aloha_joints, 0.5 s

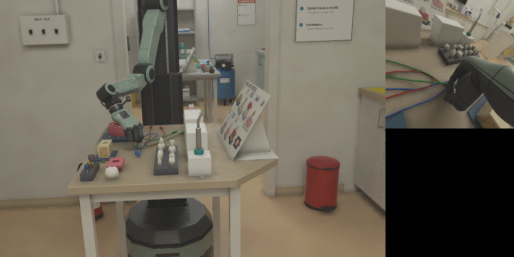R joints 26 20 69 38 -82 -64, 605 -98 28, -11 14 -98, 78 63 0, 0, tips 23 46 128, 25 63 130, 8 52 83, -13 48 74. Torso joints 825. Base. Camera 2306 93 550, -96 4 -26, 5 100 -3
[0.447, 0.353, 1.206, 0.661, -1.429, -1.116, 0.00, 0.023, 0.046, 0.128, 0.025, 0.063, 0.130, 0.008, 0.052, 0.083, -0.013, 0.048, 0.074, 0.825, 0.000, 0.000, 0.000]

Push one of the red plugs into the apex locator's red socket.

[0.509, 0.426, 1.146, 0.651, -1.414, -1.085, 0.00, 0.023, 0.055, 0.124, 0.027, 0.053, 0.125, 0.008, 0.053, 0.076, -0.013, 0.050, 0.068, 0.825, 0.000, 0.000, 0.000]
